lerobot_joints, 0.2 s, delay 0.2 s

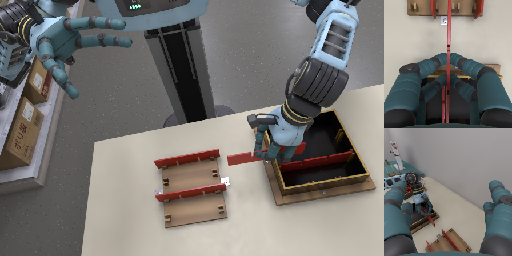R joints 39 50 -22 137 65 -43 104, 464 -52 422, 60 80 -7, 80 -60 2, 112, tips 19 -66 131, 19 66 131, -19 66 131, -19 -66 131. L joints 50 50 -46 92 -97 88 -146, 512 226 113, 3 -36 -93, -100 -5 -1, 0, tips 19 7 130, 19 -6 130, -19 -6 130, -19 7 131. Torso joints 713. Camera 819 136 687, -57 -12 -81, 6 98 -18
{"right_j1.pos": 38.8, "right_j2.pos": 50.1, "right_j3.pos": -21.8, "right_j4.pos": 137.3, "right_j5.pos": 65.2, "right_j6.pos": -43.5, "right_j7.pos": 104.0, "right_grip.pos": 100, "right_thumb_x.pos": 18.6, "right_thumb_y.pos": -65.8, "right_thumb_z.pos": 131.2, "right_index_x.pos": 18.6, "right_index_y.pos": 65.7, "right_index_z.pos": 131.2, "right_middle_x.pos": -18.6, "right_middle_y.pos": 65.7, "right_middle_z.pos": 131.2, "right_ring_x.pos": -18.6, "right_ring_y.pos": -65.7, "right_ring_z.pos": 131.2, "left_j1.pos": 50.1, "left_j2.pos": 50.2, "left_j3.pos": -46.4, "left_j4.pos": 91.9, "left_j5.pos": -96.8, "left_j6.pos": 88.2, "left_j7.pos": -145.8, "left_grip.pos": 0, "left_thumb_x.pos": 18.7, "left_thumb_y.pos": 7.3, "left_thumb_z.pos": 130.1, "left_index_x.pos": 18.6, "left_index_y.pos": -5.9, "left_index_z.pos": 130.5, "left_middle_x.pos": -18.6, "left_middle_y.pos": -6.4, "left_middle_z.pos": 130.2, "left_ring_x.pos": -18.6, "left_ring_y.pos": 6.8, "left_ring_z.pos": 130.6, "t1.pos": 713.3}

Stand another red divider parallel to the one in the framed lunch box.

{"right_j1.pos": 38.9, "right_j2.pos": 50.0, "right_j3.pos": -21.9, "right_j4.pos": 137.2, "right_j5.pos": 65.1, "right_j6.pos": -43.5, "right_j7.pos": 104.1, "right_grip.pos": 100, "right_thumb_x.pos": 18.6, "right_thumb_y.pos": -65.8, "right_thumb_z.pos": 131.2, "right_index_x.pos": 18.6, "right_index_y.pos": 65.7, "right_index_z.pos": 131.2, "right_middle_x.pos": -18.6, "right_middle_y.pos": 65.7, "right_middle_z.pos": 131.2, "right_ring_x.pos": -18.6, "right_ring_y.pos": -65.7, "right_ring_z.pos": 131.2, "left_j1.pos": 39.9, "left_j2.pos": 68.9, "left_j3.pos": -40.4, "left_j4.pos": 96.2, "left_j5.pos": -86.1, "left_j6.pos": 84.8, "left_j7.pos": -158.0, "left_grip.pos": 0, "left_thumb_x.pos": 18.7, "left_thumb_y.pos": -18.9, "left_thumb_z.pos": 113.2, "left_index_x.pos": 18.6, "left_index_y.pos": 31.7, "left_index_z.pos": 99.9, "left_middle_x.pos": -18.6, "left_middle_y.pos": 29.4, "left_middle_z.pos": 101.0, "left_ring_x.pos": -18.6, "left_ring_y.pos": -30.0, "left_ring_z.pos": 100.5, "t1.pos": 713.3}
